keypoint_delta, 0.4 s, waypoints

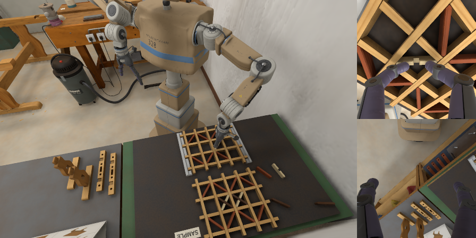R -277 543 706, 0 100 0, 83 0 -56, 126, tips 0 -74 146, 0 74 147. L 197 822 456, 0 100 0, -56 -1 -83, 26, tips 0 23 144, 0 -20 144. Base. Camera 881, -3 79 61, 100 4 0

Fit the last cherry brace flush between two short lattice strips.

R500499501500501500500501500 L500483501492499486509500512t500507502i500491502 B500500500
